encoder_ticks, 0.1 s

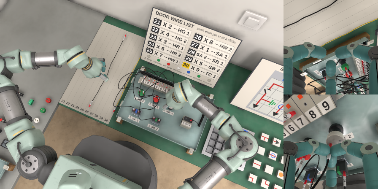R joints 89 32 -100 101 -114 87 12, 485 -111 92, -4 13 -99, -86 -50 -3, 0, tips 0 -10 131, 6 4 131, -7 5 132. L joints 99 58 -105 117 -111 76 45, 472 237 151, 17 -24 -95, 98 15 14, 18, tips 0 17 132, 15 -9 133, -15 -8 133. Torso joints 385. Base. Camera 191 -98 1196, 24 11 -96, 41 -91 0
3063,2414,906,3196,755,3040,2188,0,0,-10,131,6,4,131,-7,5,132,3178,2707,857,3377,781,2911,2555,18,0,17,132,15,-9,133,-15,-8,133,385,0,0,2048

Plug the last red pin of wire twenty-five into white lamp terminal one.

3053,2411,901,3190,751,3034,2188,12,0,7,118,-15,-9,108,16,-10,108,3184,2683,822,3354,749,2971,2639,18,0,17,133,15,-8,133,-15,-8,133,386,0,0,2048
